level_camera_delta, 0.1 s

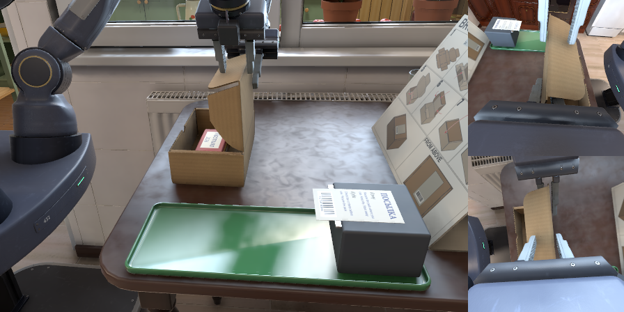R -1 201 711, 6 91 41, 99 0 -15, 40. L 24 256 784, -11 62 -78, -99 0 15, 16. Base. Camera 410, -1 48 88, 100 3 0

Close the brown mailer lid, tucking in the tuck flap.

R500502500500500500499 L500500500500499500508 B500500500
